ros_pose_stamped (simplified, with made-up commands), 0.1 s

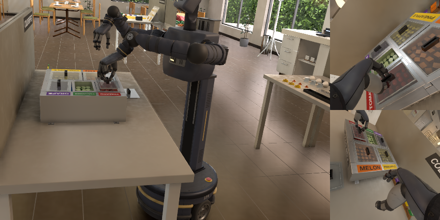R 370 -370 219, 0 0 -100, 97 26 0, 68, tips 15 5 125, 24 88 125, 6 88 125, -10 40 66, -21 39 60. L 593 -8 147, 3 1 -100, -86 51 -2, 9, tips 15 -35 124, 24 -59 125, 6 -59 125, -10 -43 56, -22 -42 51. Base. Camera 1509 1255 576, -68 -65 -34, -71 70 9
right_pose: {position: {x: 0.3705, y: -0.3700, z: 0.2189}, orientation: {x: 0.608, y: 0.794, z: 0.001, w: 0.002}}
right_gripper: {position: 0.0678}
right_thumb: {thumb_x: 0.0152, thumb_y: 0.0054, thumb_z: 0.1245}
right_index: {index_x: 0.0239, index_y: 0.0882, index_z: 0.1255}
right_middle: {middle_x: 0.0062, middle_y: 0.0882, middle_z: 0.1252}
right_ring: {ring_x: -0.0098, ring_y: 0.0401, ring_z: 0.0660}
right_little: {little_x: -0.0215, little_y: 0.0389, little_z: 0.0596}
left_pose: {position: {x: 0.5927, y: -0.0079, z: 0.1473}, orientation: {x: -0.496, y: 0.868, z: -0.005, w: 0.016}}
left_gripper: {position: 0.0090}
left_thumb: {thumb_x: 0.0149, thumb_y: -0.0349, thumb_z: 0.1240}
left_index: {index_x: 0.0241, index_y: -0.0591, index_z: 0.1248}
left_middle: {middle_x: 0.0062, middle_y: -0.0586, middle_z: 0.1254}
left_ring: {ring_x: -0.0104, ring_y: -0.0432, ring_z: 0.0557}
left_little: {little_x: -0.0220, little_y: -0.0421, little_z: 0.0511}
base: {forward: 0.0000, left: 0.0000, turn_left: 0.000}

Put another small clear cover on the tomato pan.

right_pose: {position: {x: 0.3705, y: -0.3701, z: 0.2188}, orientation: {x: 0.608, y: 0.794, z: 0.001, w: 0.002}}
right_gripper: {position: 0.0675}
right_thumb: {thumb_x: 0.0153, thumb_y: 0.0055, thumb_z: 0.1246}
right_index: {index_x: 0.0237, index_y: 0.0886, index_z: 0.1255}
right_middle: {middle_x: 0.0062, middle_y: 0.0882, middle_z: 0.1256}
right_ring: {ring_x: -0.0098, ring_y: 0.0401, ring_z: 0.0652}
right_little: {little_x: -0.0213, little_y: 0.0389, little_z: 0.0597}
left_pose: {position: {x: 0.5926, y: -0.0070, z: 0.1402}, orientation: {x: -0.493, y: 0.870, z: -0.003, w: 0.018}}
left_gripper: {position: 0.0000}
left_thumb: {thumb_x: 0.0167, thumb_y: -0.0519, thumb_z: 0.1175}
left_index: {index_x: 0.0227, index_y: -0.0515, index_z: 0.1220}
left_middle: {middle_x: 0.0062, middle_y: -0.0497, middle_z: 0.1215}
left_ring: {ring_x: -0.0106, ring_y: -0.0436, ring_z: 0.0555}
left_little: {little_x: -0.0216, little_y: -0.0420, little_z: 0.0510}
